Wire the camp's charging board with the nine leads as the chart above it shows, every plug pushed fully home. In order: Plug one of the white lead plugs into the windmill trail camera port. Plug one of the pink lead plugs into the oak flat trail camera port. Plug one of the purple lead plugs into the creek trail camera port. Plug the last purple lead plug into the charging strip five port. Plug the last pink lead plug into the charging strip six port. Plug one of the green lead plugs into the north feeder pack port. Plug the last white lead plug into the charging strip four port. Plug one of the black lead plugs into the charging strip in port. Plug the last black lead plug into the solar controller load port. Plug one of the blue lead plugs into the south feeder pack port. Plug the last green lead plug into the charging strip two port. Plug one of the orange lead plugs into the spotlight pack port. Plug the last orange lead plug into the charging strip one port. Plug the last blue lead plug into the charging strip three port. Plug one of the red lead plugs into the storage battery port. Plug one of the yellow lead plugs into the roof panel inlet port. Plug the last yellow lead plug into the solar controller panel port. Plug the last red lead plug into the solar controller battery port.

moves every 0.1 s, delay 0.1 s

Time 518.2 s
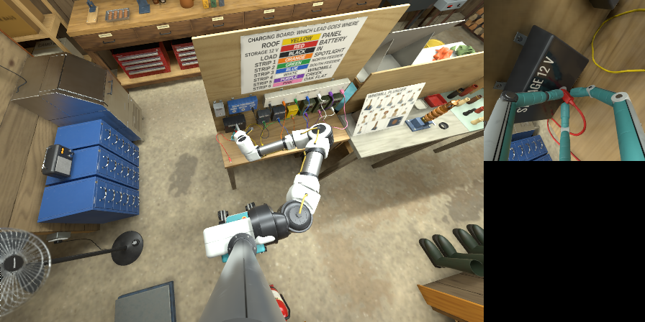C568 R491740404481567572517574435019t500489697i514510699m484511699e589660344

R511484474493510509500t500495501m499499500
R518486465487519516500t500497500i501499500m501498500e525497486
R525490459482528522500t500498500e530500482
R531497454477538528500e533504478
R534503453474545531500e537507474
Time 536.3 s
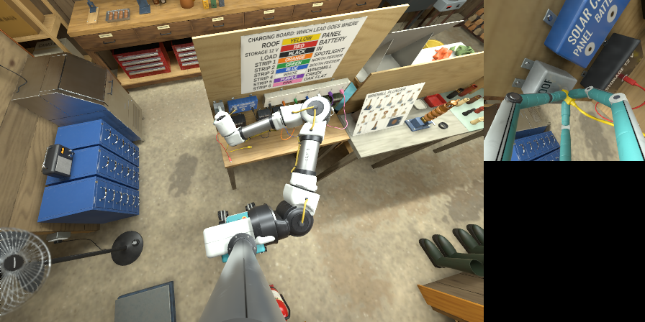C568 R469700407481567572517574435007t500497696i509509698m490509698e568622347

hold
R500498504i471488487m529488487
R501498501t500501500i487496496m513496496
R501498500t500499500i500500501m500500501
R501498499i501501500m500501500
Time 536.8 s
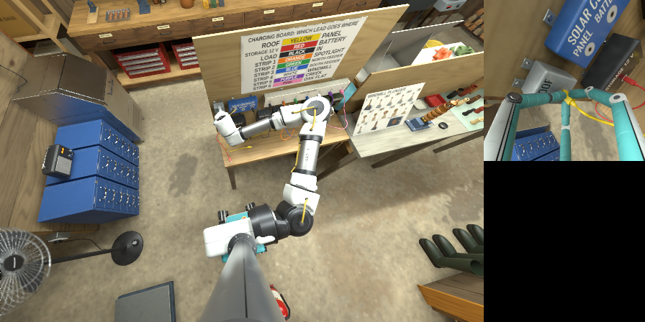C568 R469699407481567572517574435008t500497696i509510698m489509698e568622347

Rt500497500i502500500m500501500
R501499497t500497500i502501499m500501499
R502495494t500496500i503501500m499501499
R503491489t500499500i500500499m501500499
R509487482498503500500i498499500
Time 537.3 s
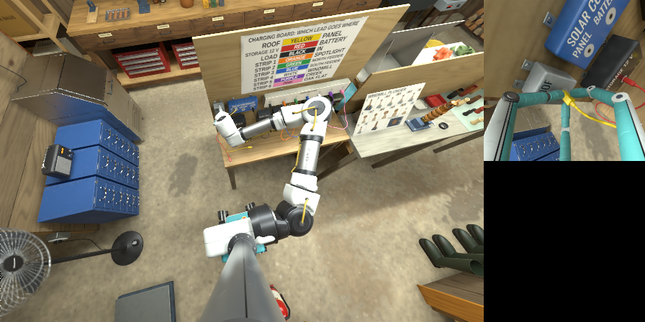C568 R470699406482567572516575436016t500493696i513511698m485511699e569622346

R517486474494506500500i497498500m503499499e512483490
R529489466489512500500m504499499
R540493460485517500500t500494502i501499501m500499501
R549502457482523500500t500492502i503499501m499498501
R555512457480529500500t500492502
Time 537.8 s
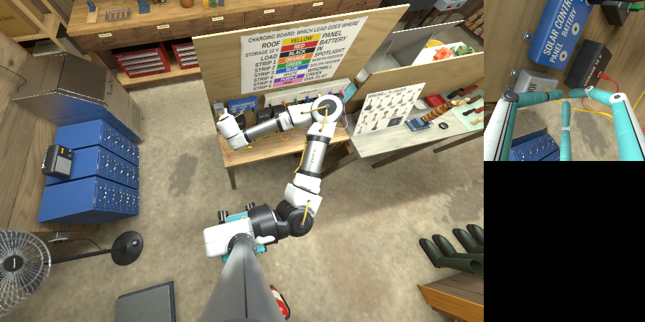C568 R480695394490574566507567426014t500490697i511509698m487510698e574616342

R555524461480534501500i502500501m499499501
R551536466481540502500t500498501i502500501e507505500
R544549474484545502500t500499501e498512507
R538559482488549502500t500499501
R529566490492549500500
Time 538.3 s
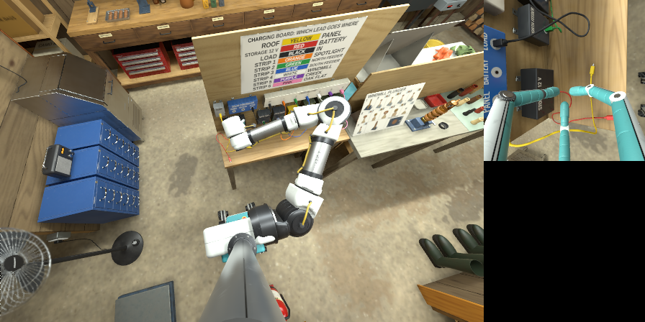C568 R502709380515589543463546419020t500484699i514508700m486509699e578616341

R521569497495547499500
R513569505499543496500
R505568511502539495500e455542522
R499562515504532493500e452540519
R496554516504526493500e457536514
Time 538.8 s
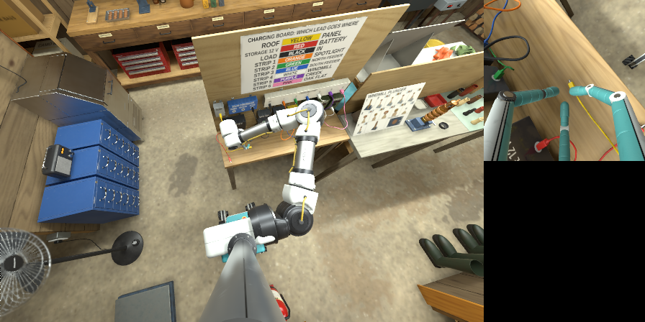C568 R511737379539589522424545453020t500484700i514508700m486509700e566630349

R495541513504519495500
R496529509504513496500
R498516505503508498500
hold
hold
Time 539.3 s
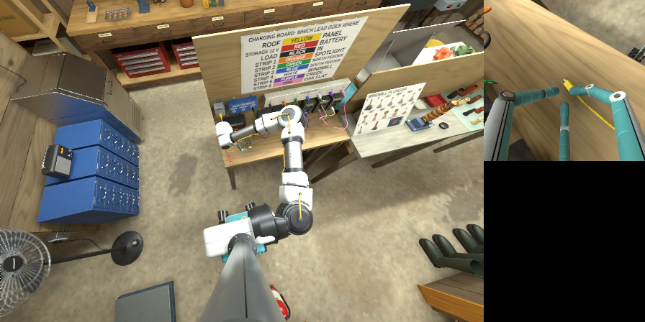C568 R511751383549586516419552474020t500484700i514508700m486509700e553641353

R499499499500500500500
R499499499
hold
R500500498500501499500
R503506497501508495500
R506513495502515491500
R505518495502515491500
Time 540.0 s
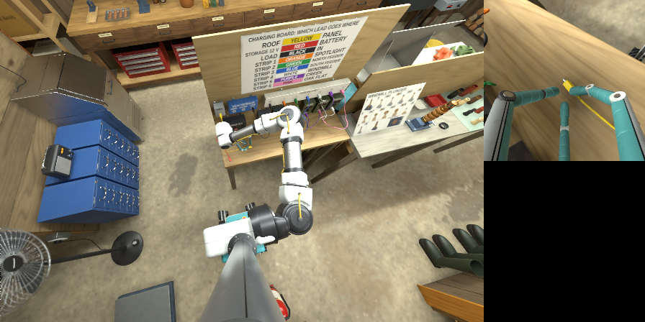C568 R512752383552584514419554478020t500484700i514508700m486509700e549644354

R502518496
R501513498
R500508498
R500503499
hold
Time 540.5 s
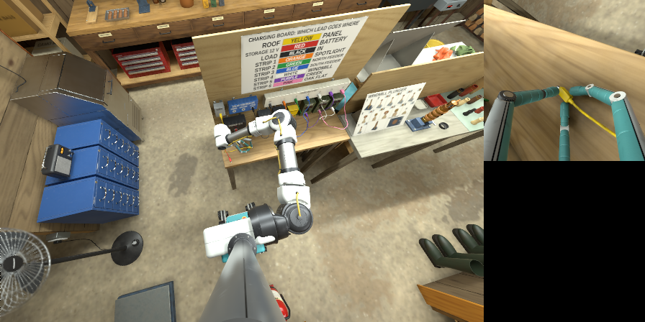C568 R513758382559581509420559487020t500484700i514508700m486508699e545648354

hold
Rt500501500i499501500m500501500
R500501499t500504499i497500500m502500500
Ri496499499m503499499
Rt500509497i489495496m511494496
Rt500511496i486493495m514493495
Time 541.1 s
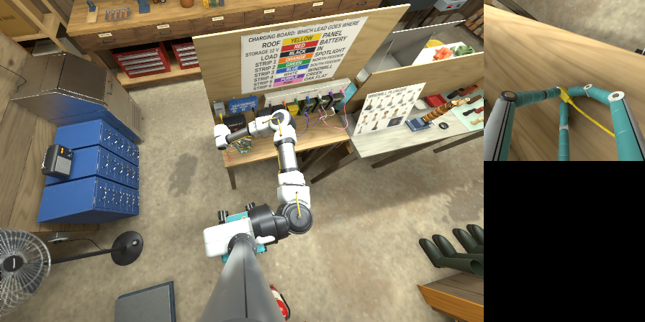C568 R513758382559581509420559487013t500487699i512506699m488506698e545649354

Ri486493495
R499498499t500510496i485493494m514493495
R499496499t500510497i484493494m515493495
R499492499t500511497i483492493m517492494
R500489499t500510497i481491492m519492492
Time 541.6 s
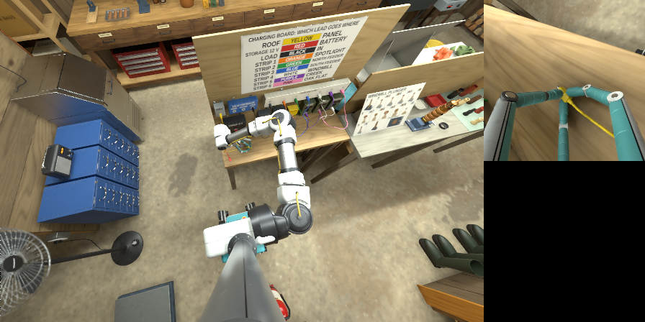C568 R513758382559580509421559487008t500491697i511504698m490504698e545649354

R500488499t500509497i479490491m521491491
R500489499t500509497i477490490m522491490e501493500
R499491498i476490490m524491490e499493499
R499493498
R499496498m524492490
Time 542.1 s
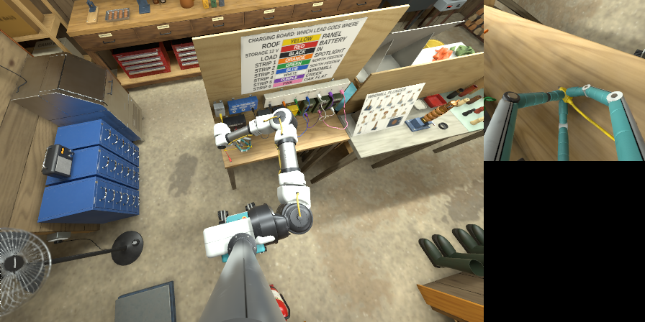C568 R513754382559581509420559487006t500494697i510504698m490504698e545645354

R499495499i476491489m524492489
Ri475491489
Rm525493489
hold
hold
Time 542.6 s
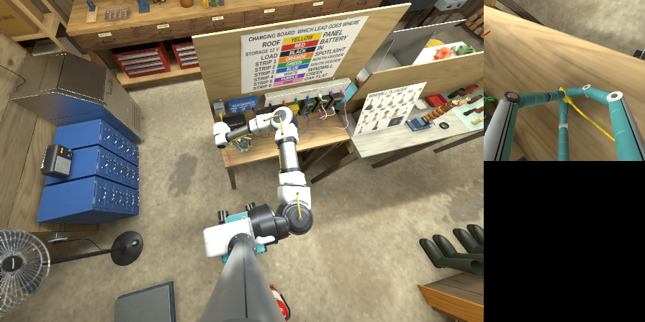C568 R513752382559581509420559487005t500494696i510504698m490504698e546644353

R500493497500496500500
R500486494500490501500t500507497i474492489m526493489
R501473489500480502500
R501462485500470502500m526494489
R500449483500461502500t500507498i474493489
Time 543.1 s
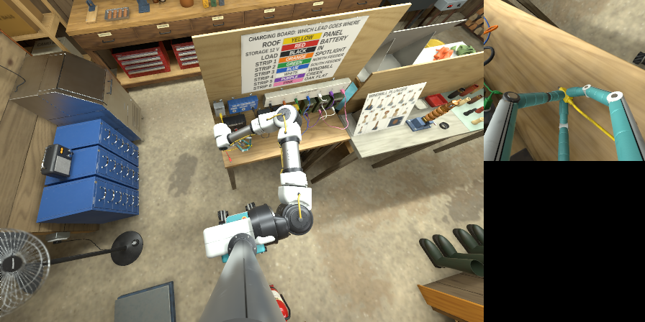C568 R514746380555581519423558473005t500495696i510504698m490504698e551638352

R497439483501454501500t500506498e541450484
R493433487502450499500
R488430492504448497500i475493489m526494489e547460479
R484432500507448496500e551474479
R480436508509450495500t500505499i474494489e555492482
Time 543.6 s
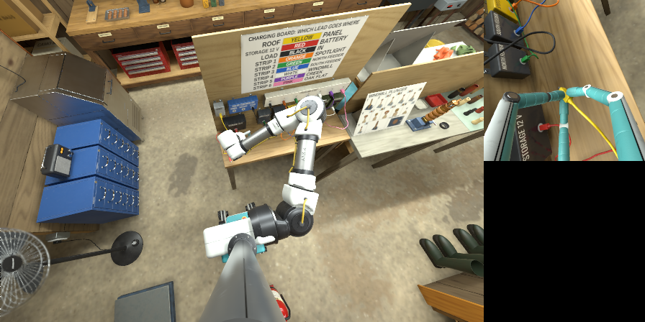C568 R510723379534580549452559435006t500495696i510505698m491505698e564622347

R477443517512453495500i473493489e554503484
R475451526513456496500e553515485
R476462534514461497500i474494489m526495489e548523487
R477473538513467498500e543524489
R481483538512474499500t500504499i473494489e533520491
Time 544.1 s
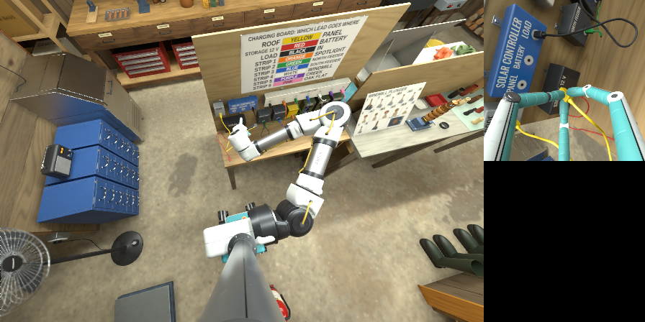C568 R498702390499570571499571430006t500495697i510505698m491505698e584623341

R484490534509480500500e523516493
R489495525506486500500
R492497517504491500500i473494489
R495498509t500503499
Ri473495489m527495488
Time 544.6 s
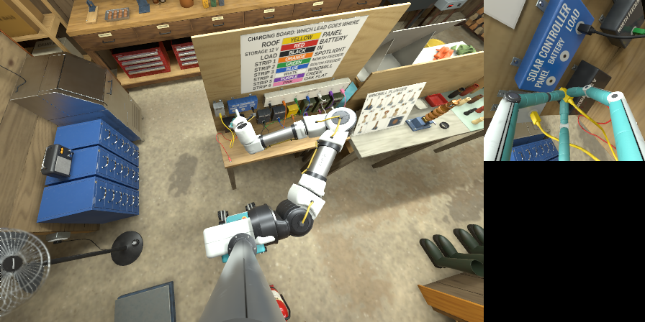C568 R492699401483563576515578439006t500495697i510505698m491505698e591628339

R498499501501499501500
hold
Rt500502499
hold
hold
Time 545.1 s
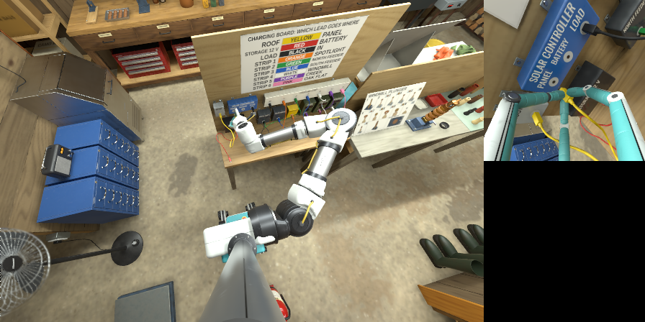C568 R491699403481562576515579440006t500494697i510505698m491505698e592629339

R499497504499498499500t500502500i472495489
R499495509498496499500e508501497
R498495512498496499500i472495488e508505498
R497497511e506509500
R496500508e504509501
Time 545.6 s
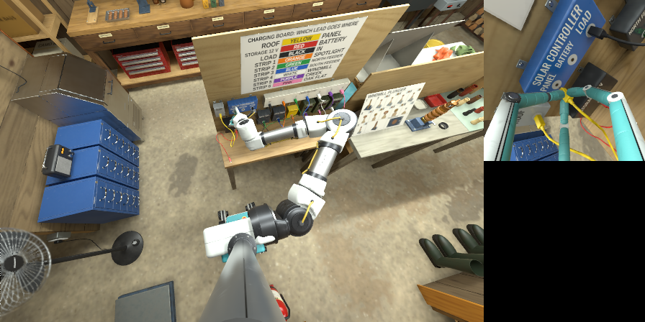C568 R491699406479563575518577439006t500494697i510505698m490505698e593630339

R496500505
R496501503
R497501502
hold
R498500501
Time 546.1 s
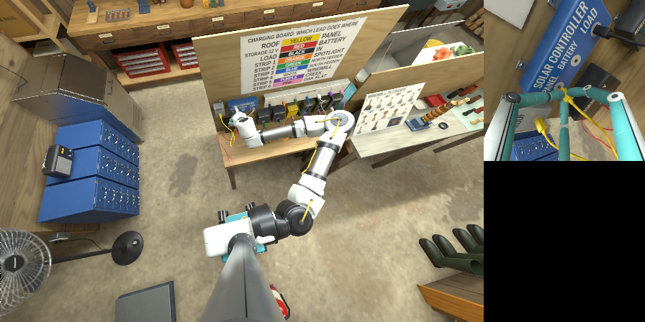C568 R490701408479564574518577439006t500494697i510506698m490506698e592633340

Ri472495488
hold
hold
hold
R499499501
R499498502t500504499i465491484m534491484
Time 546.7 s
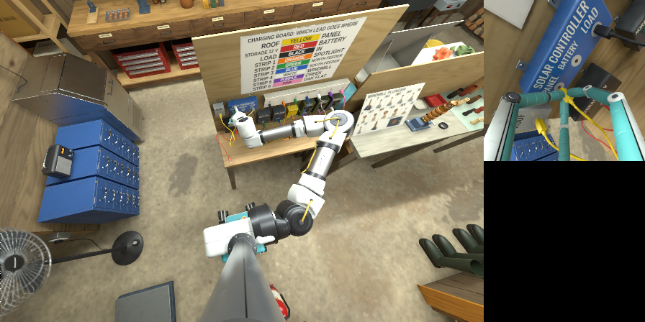C568 R490701409479564574518577439006t500495697i510506698m490506698e592633340

R499498503i465490483m535490483
R499498504i467491485m534491484
R499498504i467492485m532492485
R499498505
R499498506
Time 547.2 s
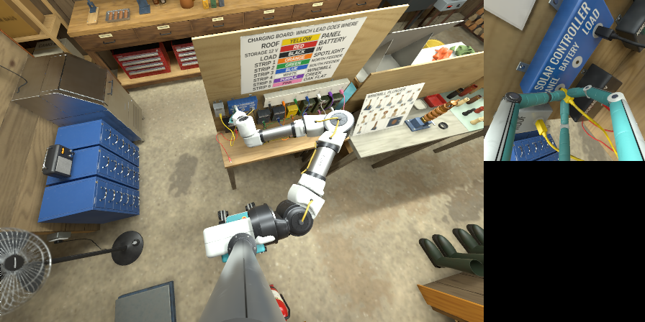C568 R490700410479564574518577439006t500496697i510507698m490506698e592633340

R499498506m533492485
R498498506t500502500
R498498507
R498498508
R498499508i467491484
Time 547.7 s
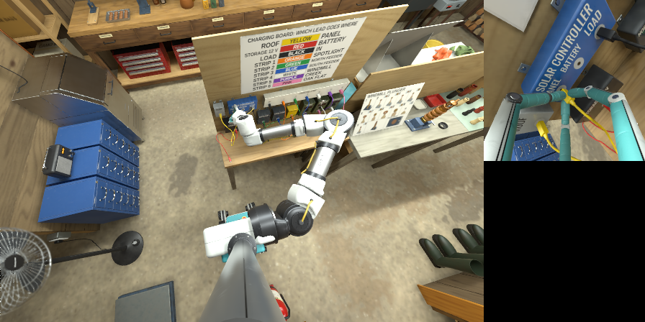C568 R490700411479564574518577439006t500497697i510508698m491508698e592633341

R498499509
R498499509
Ri467490485
Rt500501499
hold
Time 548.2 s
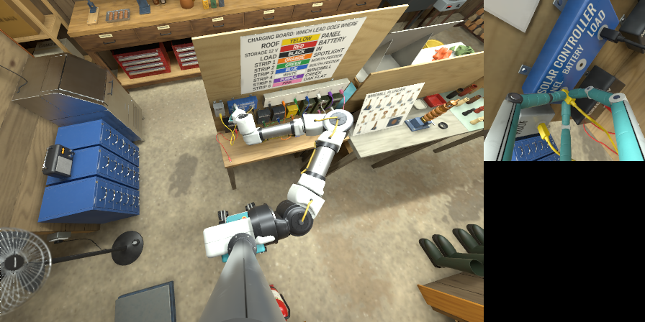C568 R489700412478564574518577439007t500497697i510509698m490509698e591633341

R499499505
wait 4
R499499506
Ri475491490m525491489
R499499504i491497497m509497497
R500499501t500499500i501500500m500500501
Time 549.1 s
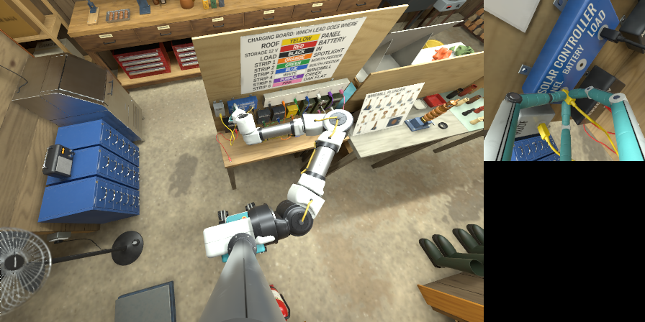C568 R489700413478564574518577439007t500497696i509509698m490509698e591633342

R500499499t500498500i501500500m499500500
R501499496t500497500i502500500m500501500
Rt500497500i502501500m500501499
R501498494t500497500i503502500m499502499
R501495493i501501500
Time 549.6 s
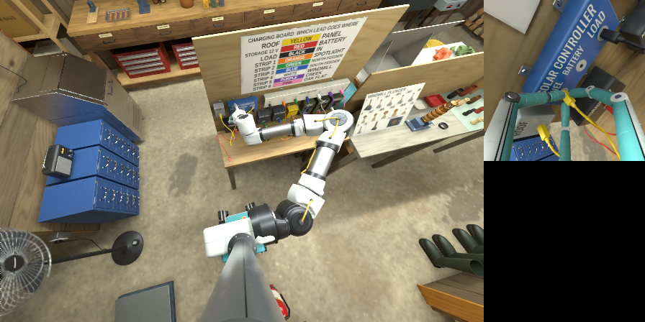C568 R490700412479564574518577439012t500495696i512510698m486510699e592633340

R501491490499500500500t500500501i497499500m501501500
R501485480497503500500t500501500m502500500
R502481469493508501500m503500500
R502479455487516501500t500498500i500499500m502499500
R501482444481524501500t500493502i502499501m500498501e475463501
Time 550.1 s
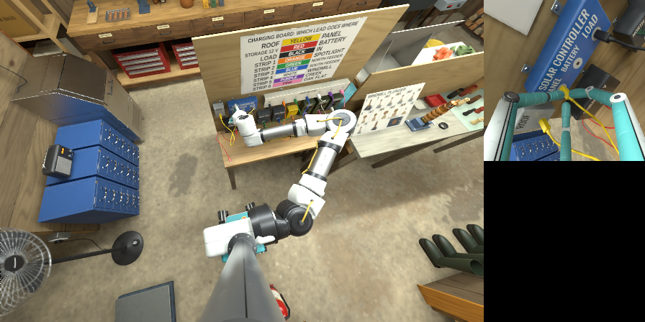C568 R491697406480566573516575436012t500494696i510510698m487511698e593630339

R499488435477534501500t500492503i503499501m499497501e460459505
R496497430475542501500t500493502i503500501e448462509
R492507430476548503500t500496501m499499500e442471511
R488516434478553505500e440483513
R483527439481557506500i501500500e441493514
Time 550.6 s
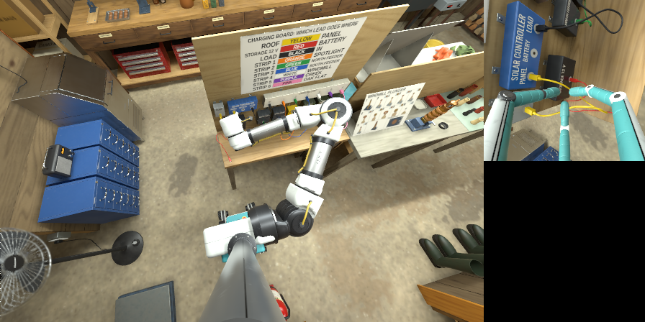C568 R492696379509586551473551418019t500484699i513509699m486508699e572615342

R480535444485560506500e443504515
R478541451488561505500e445512514
R478545459491562503500e450520514
R479551471494563500500e453525513
R480555482496564498500
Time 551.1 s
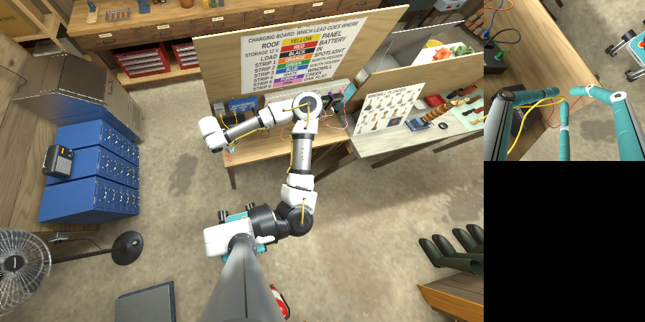C568 R487709358529594520419535453020t500484699i514509699m486509699e554617347

R482560494497563495500
R484562504498561492500
R488562513497556490500e464547509
R490560521497551489500
R494553526496543489500
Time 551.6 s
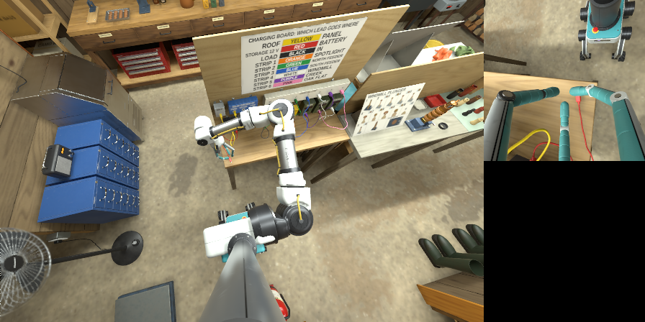C568 R481733354538591484413541528020t500484699i514509699m486509699e538632352

R497545527496535490500
R498534523497525493500
R499524517498517495500
R500513510499510497500
hold
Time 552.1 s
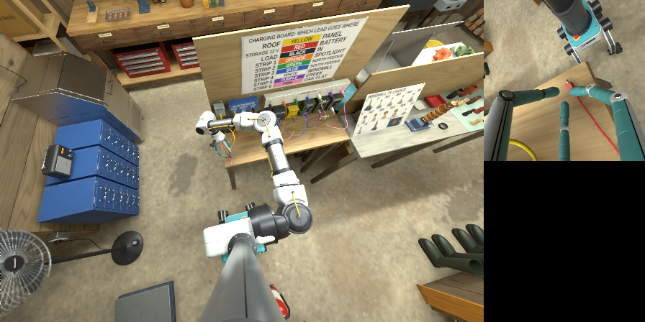C568 R480750362537584461441554560020t500484699i514509699m486509699e528649352

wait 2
R499499499
hold
R499500498500501500500t500499500i501500500m499500500
R499506492498505498500
R499513486497508497500
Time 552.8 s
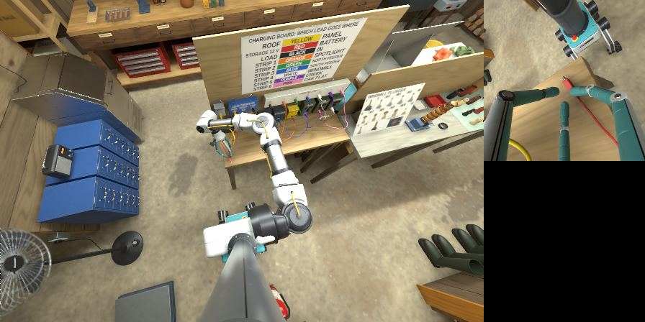C568 R480752363536584459444555563020t500484699i514509699m486509699e527652352

R499518486497508497500
R499518490
R499514495
R499508498
R499504498
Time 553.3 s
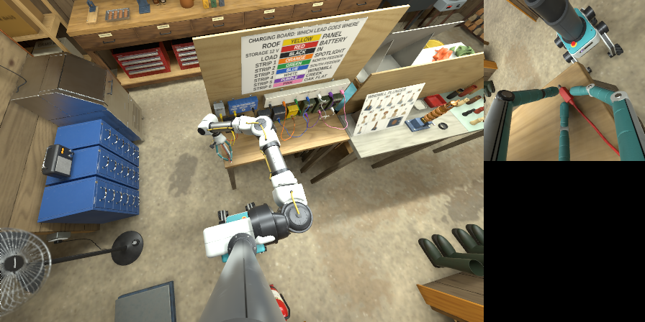C568 R480758359535581453451558565022t500483699i515509699m485509699e526657352

R500502498
hold
Rt500504501i497499501m503500501
Ri497500501m503500501
Rt500504500i497500501m503500501
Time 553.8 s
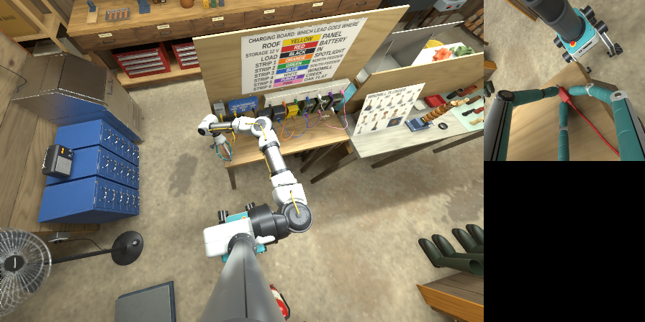C568 R479759359535581454451558565019t500484699i514507699m486507699e525658352

Rt500505498i494498498m506498498
Rt500507497i492497497m508497497
Rt500507498i491496497m509496497
R499499498
R499497498e497498500
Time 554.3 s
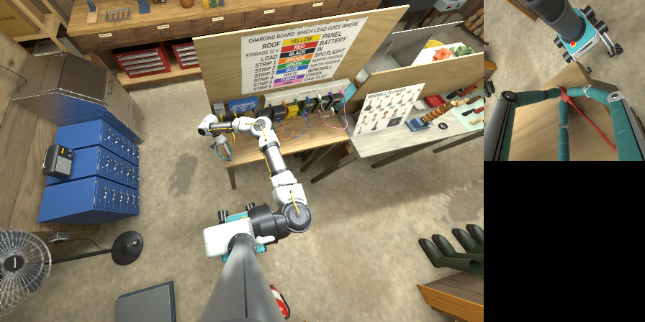C568 R480759359535581453451558565011t500488699i511505699m489505699e525658352

R499494498e499495500
R500491498i491496497m509496497e501492500
R500489499t500505498i489496496m511496496
R500489499i487495495m513496495
R499490499t500504499i485495495m514495495
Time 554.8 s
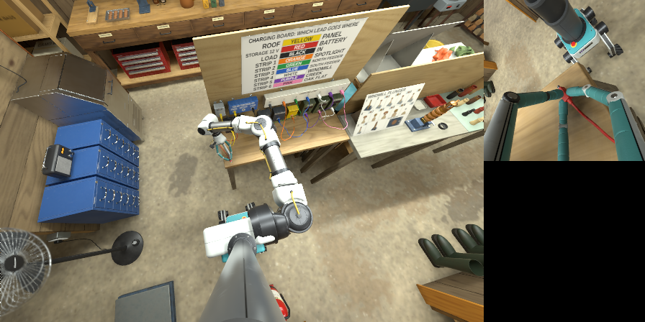C568 R480757359535581454451558565008t500492698i511504699m489504698e526656352

R499492499t500505499i484494494m516494495
R499493499t500506498i482494493m517494494
Ri481493493m519494493
Rt500507497i479493492m520493492
Rt500507498i478492491m522493491
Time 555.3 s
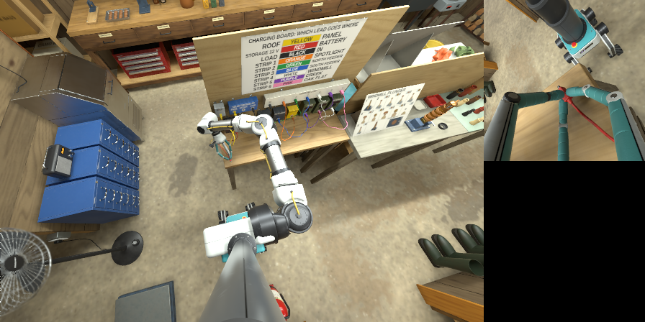C568 R480755359535581454451558565006t500494697i510504699m490504699e526654352

Rt500508497i476492490m524492490
Rt500508497i475491489m525491489
Rt500509497i473491488m527491488
hold
Rt500508497
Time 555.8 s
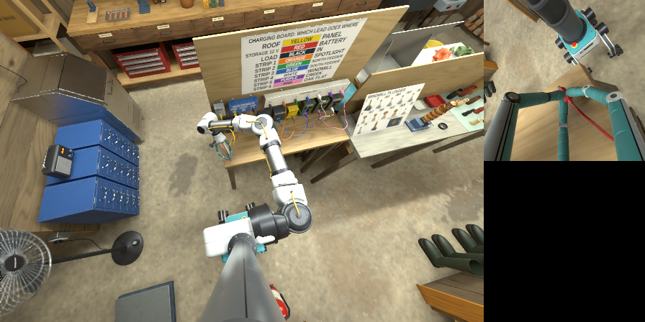C568 R480754359535581453451558565005t500495697i510504699m490504699e526654352

R501497496501498500500i472491488m527492488
R503495491501493501500
R507491484502485503500i472492488m528492488
R512486476503476504500t500507498i473493488
R520481472504466506500t500506498m527493488e524467502
